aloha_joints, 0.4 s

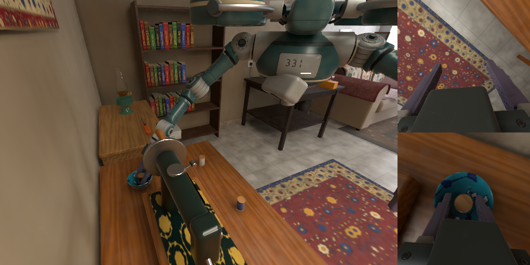R joints 22 46 -37 40 51 -20 22, 380 -510 39, 52 -29 -81, -49 -87 0, 42. L joints 58 46 -55 75 66 -94 22, 397 295 207, 0 0 -100, 0 -100 0, 80. Torso joints 643. Camera 849 -85 577, -82 -30 -48, -34 94 0
[1.017, 0.798, -0.967, 1.311, 1.159, -1.643, 0.381, 1.00, 0.379, 0.803, -0.645, 0.694, 0.894, -0.356, 0.381, 0.53, 0.643]

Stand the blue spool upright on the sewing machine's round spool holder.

[1.017, 0.799, -0.967, 1.310, 1.159, -1.643, 0.380, 1.00, 0.257, 0.922, -0.578, 1.000, 0.708, -0.490, 0.629, 0.78, 0.643]
